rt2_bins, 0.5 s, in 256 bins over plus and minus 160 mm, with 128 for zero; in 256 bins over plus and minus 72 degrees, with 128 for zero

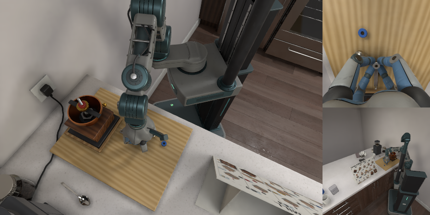R 377 347 943, 0 0 -100, 100 8 0, 16, tips 0 -16 157, 17 0 157, 0 18 158, -18 0 157. Base. Camera 377 648 1699, -13 -49 -87, -97 24 1

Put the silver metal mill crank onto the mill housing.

0 131 126 208 128 128 128 254 128 128 128 128 128 128 128 128 128 128 128 128 128 128 128
